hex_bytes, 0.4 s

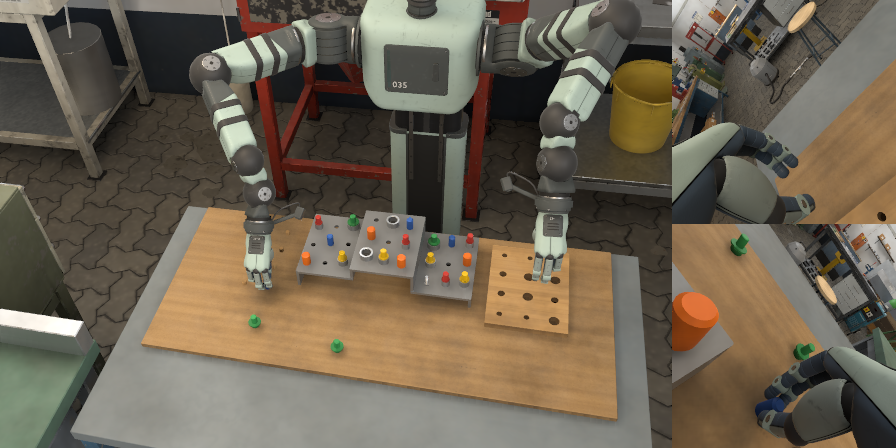R -242 1218 1042, 0 100 0, -14 0 -99, 9, tips 12 27 105, 20 48 106, 5 49 106, -8 34 55. L 303 1049 896, -1 100 0, 14 0 99, 26, tips 12 -19 104, 20 -58 105, 5 -59 105, -8 -34 55. Base. Camera 2103, -5 71 70, 100 7 0

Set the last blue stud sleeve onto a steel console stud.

800800800800800800FFF80C8557EC80080080080180E7EF8008007D8800800800800800800ABE800800800800800800800800800800800800800800800
